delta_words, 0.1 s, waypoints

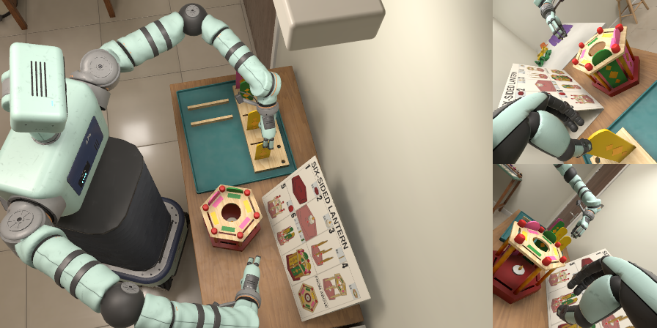R 31 1239 205, 5 95 32, 29 -32 90, 25, tips 13 21 104, 18 58 105, 3 59 105. L 78 1241 611, -2 100 6, -24 -7 97, 20, tips 12 -23 105, 19 -56 106, 6 -56 105. Base. Camera 1439, 1 92 39, 100 -2 0

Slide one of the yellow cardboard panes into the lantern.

R left 1 tipaway 0 open 1t500500500i500500500m500500500 L down 2 away 1 tipaway 0t500500500i500500500m500500500 B500501500
